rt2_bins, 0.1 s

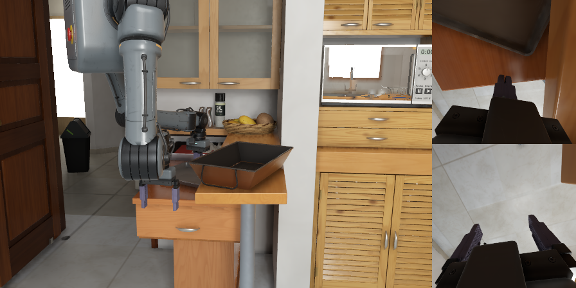R 151 30 142, 0 1 -100, 80 -60 0, 94. L 458 469 134, 1 6 -100, 64 -77 -4, 2. Base. Camera -200 -1175 597, 40 89 -20, 91 -41 0

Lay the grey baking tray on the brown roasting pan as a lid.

0 128 128 128 128 128 128 0 125 135 125 134 128 106 197 128 128 128
